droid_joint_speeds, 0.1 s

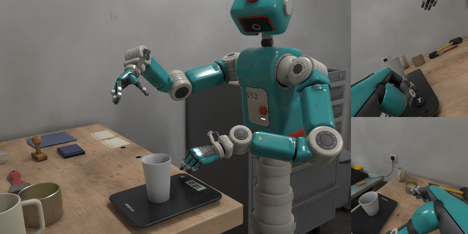R joints 78 18 -28 68 61 -74 43, 499 -46 1045, 0 73 -68, 100 0 0, 63, tips 10 -10 80, 14 71 82, 3 72 82, -8 73 79, -19 71 66. L joints 28 37 -41 110 -8 -41 83, 432 82 865, 53 -45 -72, -84 -22 -49, 0, tips 14 -30 53, 11 -32 82, 4 -29 49, -7 -26 44, -15 -26 40. Torso joints 317. Camera 865 755 1205, -51 -82 -25, -84 54 -5

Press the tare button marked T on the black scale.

[0.00, 0.00, 0.00, 0.00, 0.00, 0.00, 0.00, 0.00, 0.000, 0.000, 0.000, 0.000, 0.000, 0.000, 0.000, 0.000, 0.000, 0.000, 0.000, 0.000, 0.000, 0.000, 0.000, -0.05, -0.04, 0.01, -0.07, -0.07, 0.07, 0.02, 1.00, 0.000, 0.000, 0.000, 0.000, 0.000, 0.000, 0.000, 0.000, 0.000, 0.000, 0.000, 0.000, 0.000, 0.000, 0.000, 0.000]
